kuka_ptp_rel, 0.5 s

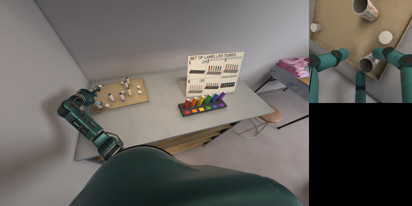R joints -35 36 87 -49 -71 -138, 636 219 85, 48 -13 -87, -84 22 -50, 46, tips 0 -31 153, 27 16 152, -27 16 152. Torso joints 605. Base. Head -18 53. Camera 100 -23 641, 56 -19 -80, -32 -95 0

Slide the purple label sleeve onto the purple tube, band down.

PTP_REL {A1 0.02, A2 -0.27, A3 -0.65, A4 -0.23, A5 0.61, A6 0.73}
GRIP(42.1)
SET_index({index_x -2.7, index_y -1.4, index_z 0.5})
SET_middle({middle_x 3.1, middle_y -1.9, middle_z 0.5})
